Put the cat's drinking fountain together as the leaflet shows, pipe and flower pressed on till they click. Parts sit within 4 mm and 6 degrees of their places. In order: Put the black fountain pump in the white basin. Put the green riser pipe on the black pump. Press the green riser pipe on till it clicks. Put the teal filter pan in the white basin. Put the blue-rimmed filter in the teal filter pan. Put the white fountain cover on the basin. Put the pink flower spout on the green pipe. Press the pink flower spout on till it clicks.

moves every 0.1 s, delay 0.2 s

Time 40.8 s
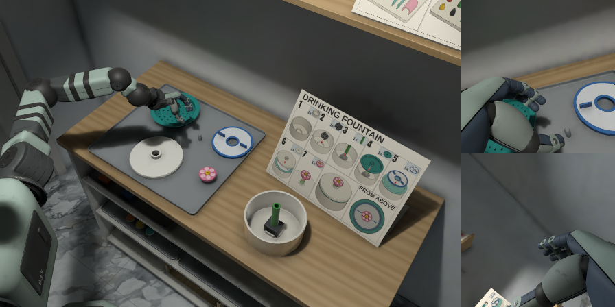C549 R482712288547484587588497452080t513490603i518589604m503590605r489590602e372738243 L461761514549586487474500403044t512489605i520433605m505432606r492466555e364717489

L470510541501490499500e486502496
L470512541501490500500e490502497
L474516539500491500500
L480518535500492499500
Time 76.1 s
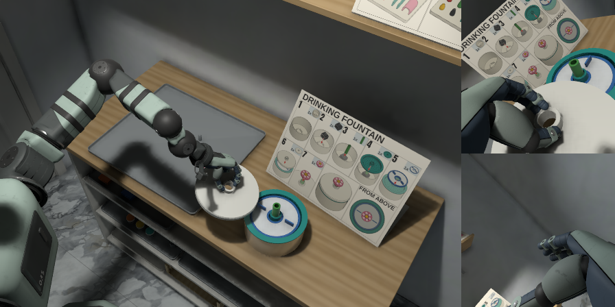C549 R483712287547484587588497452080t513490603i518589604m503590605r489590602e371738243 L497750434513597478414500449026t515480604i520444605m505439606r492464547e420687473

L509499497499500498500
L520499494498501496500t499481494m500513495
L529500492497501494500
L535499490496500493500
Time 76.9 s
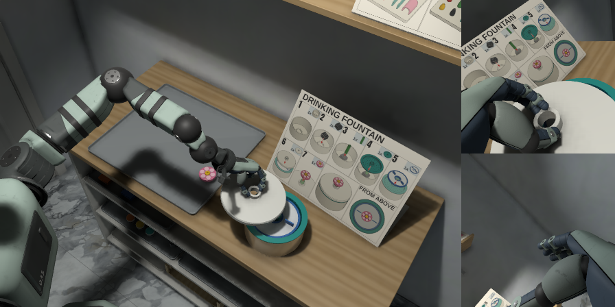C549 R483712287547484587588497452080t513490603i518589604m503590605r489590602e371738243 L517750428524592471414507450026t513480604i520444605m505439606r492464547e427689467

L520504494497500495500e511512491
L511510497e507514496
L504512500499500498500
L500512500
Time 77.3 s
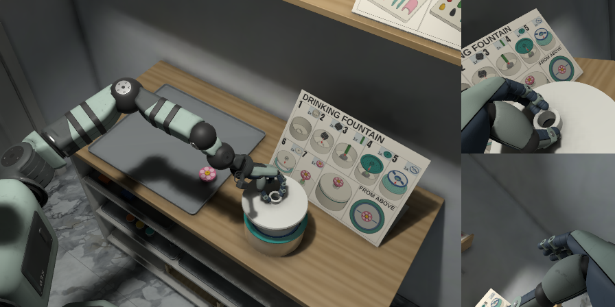C549 R483712287547484587588497452080t513490603i518589604m503590605r489590602e371738243 L529752425531589466414511450026t513480604i520444605m505439606r492464547e433693462

L499511501
L499507500
L499506500
L499506500
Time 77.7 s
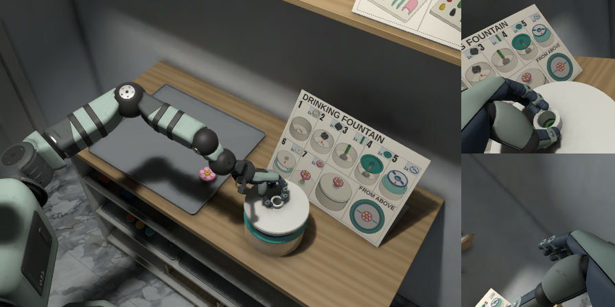C549 R482712288547484587588497452080t513490603i518589604m503590605r489590602e371738243 L530757425532588466414512450026t513480604i520444605m505439606r492464547e434697462

hold
hold
L498499501
hold
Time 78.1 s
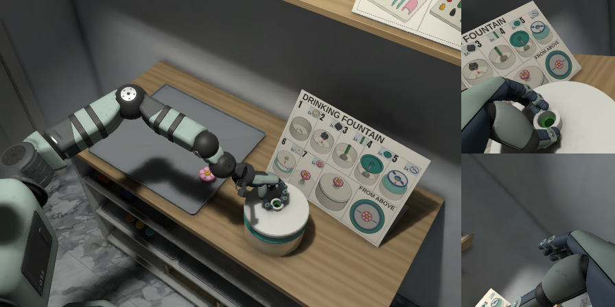C549 R483712287547484587588497452080t513490603i518589604m503590605r489590602e371738243 L530759425532588466414512450026t513480604i520444605m505439606r492464547e435698461

L499500501
L499504501t499481495i499507499m500514495
L499508500
L499510500499500500500
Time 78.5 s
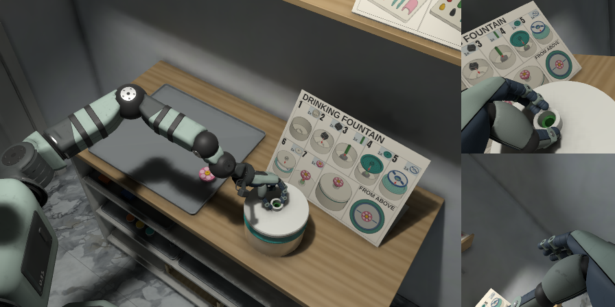C549 R482712287547484587588497452080t513490603i518589604m503590605r489590602e371738243 L530760425532588466414512450026t513480604i520444605m505439606r492464547e435698462

L499510501
L499510501
L499508500
L499505500
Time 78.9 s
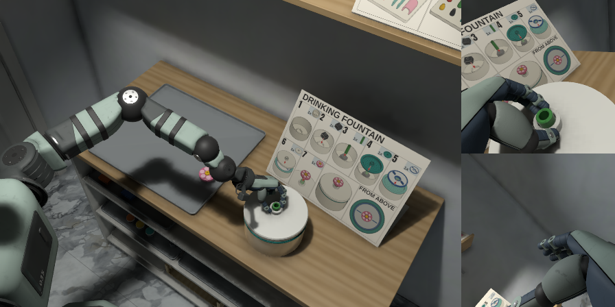C549 R483712287547484587588497452080t513490603i518589604m503590605r489590602e371738243 L530764425532588465414511450026t511481604i520445605m505439606r492464547e435700461

hold
hold
Lt502481495i499506498m500514494
Lt501486497i499504499m500511496
L499501501t500495499i500501500m500504499
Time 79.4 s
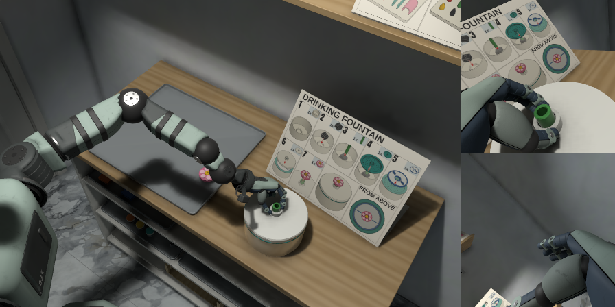C549 R482712287547484587588497452080t513490603i518589604m503590605r489590602e371738243 L530766425532588465414512450026t512480604i520444605m505439606r492464547e436701461

L499500501t499500500i500499500m500499500
Lt500501500
Li500499500
Lt500501500i500498500m500499500
L498498501t500503500i500496500m500497500
L495489505t500507500i500489500m500494499r500501502
L491479509t500509500i499486500m500492499r500502505
L485475515499499500500t501510500i499487500m500491499r500502505
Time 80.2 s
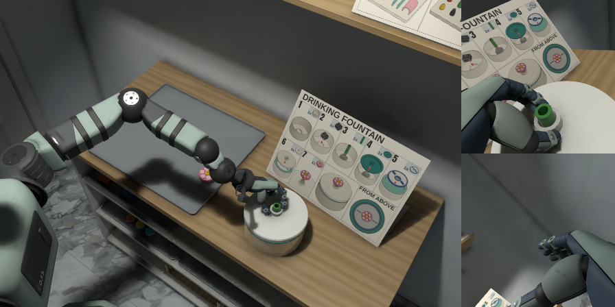C549 R483712287547484587588497452080t513490603i518589604m503590605r489590602e371738243 L530766425532588465414511450031t512483604i520442605m505436606r492464547e436701461

L480475521498498501500t501510500i500489500m500491500r500501505
L473483528497497502500t501511500i500490500m500490500r500500504
L467492533496495503500t500508500
L462498537496494503500m500497500
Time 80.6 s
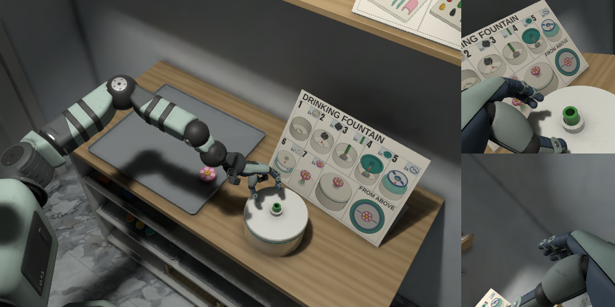C549 R482712287547484587588497452080t513490603i518589604m503590605r489590602e371738243 L523755432532588464415510448059t513496605i520425605m505424605r492466553e429696468

L461500538497494503500e463509527
L461504538498493504500
L462507536499493504500
L463510536501493505500
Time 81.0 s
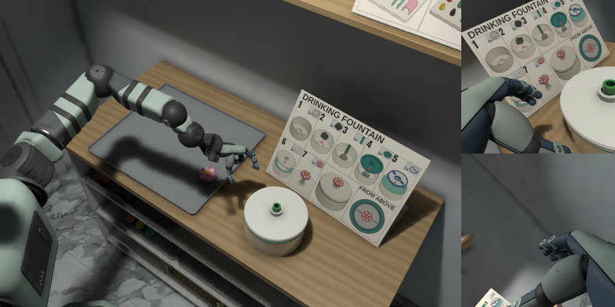C549 R482712288547484587588497452080t513490603i518589604m503590605r489590602e371738243 L506754448532587463420503440070t512502604i520420605m505419605r492466555e413697480

L464513535503493505500
L464516534504492505500
L464518533505492505500
L468522530505493505500
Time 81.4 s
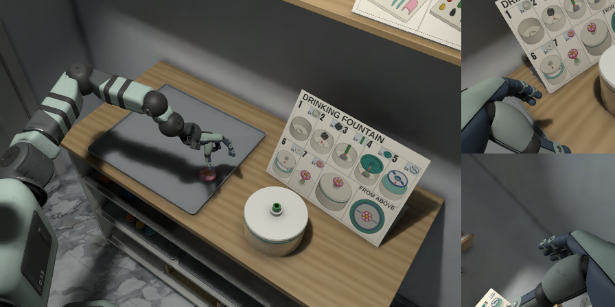C549 R482712288547484587588497452080t513490603i518589604m503590605r489590602e371738243 L490760464530590468427499431070t512502604i520420605m505420605r492466555e397701487

L473525526505494505500
L484524516504496503500
L493521506502497502500
L497513502
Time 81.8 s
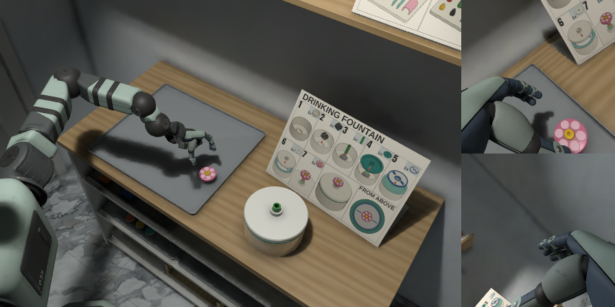C549 R482712288547484587588497452080t513490603i518589604m503590605r489590602e371738243 L477770476526594477435500424070t512502604i520420605m505420605r492466555e386706490

hold
hold
hold
L500499499
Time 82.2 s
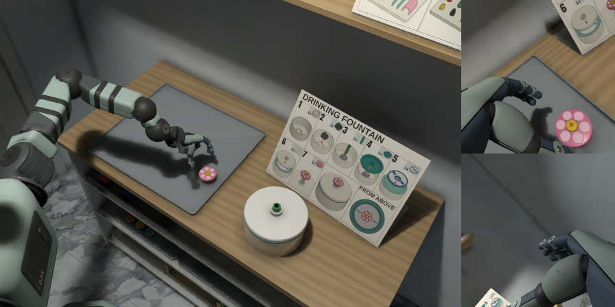C549 R483712288547484587588497452080t513490603i518589604m503590605r489590602e372738243 L476775477525595479436500423070t512502604i520420605m505420605r492466555e386707490

L501501499
L503510497
L505519494
L506524494
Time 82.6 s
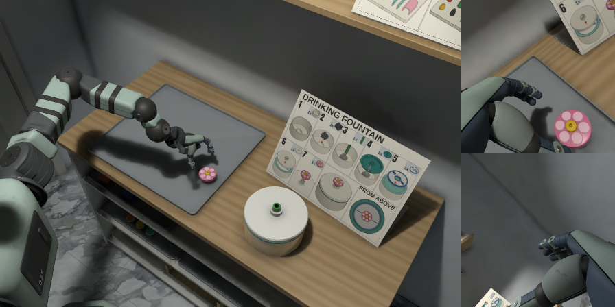C549 R482712288547484587588497452080t513490603i518589604m503590605r489590602e371738243 L476775477525594479436500423070t512502604i520420605m505420605r492466555e387707490

L506523495
L504518495
L503513496
L501506498
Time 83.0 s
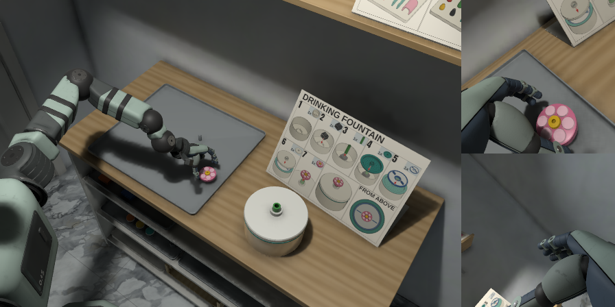C549 R483712288547484587588497452080t513490603i518589604m503590605r489590602e371738243 L479786474525595479436499423070t512502604i520420605m505420605r492466555e393707489

hold
hold
L498500501t500498500i500502500m500502500
L498501501t500495500i500505500m500505500
L499501500i500505500
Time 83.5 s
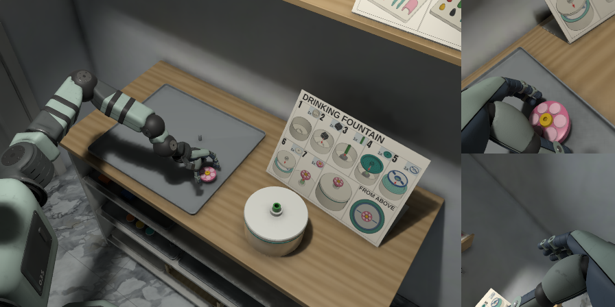C549 R482712288547484587588497452080t513490603i518589604m503590605r489590602e371738243 L480788474525594479436500423070t512502604i520420605m505420605r492466555e396708488

Lt500495500i500505500m500505500
Lt500495500i500505500m500505500
Lt500495500i500505500m500505500
Lt500496500i500505500m500505500
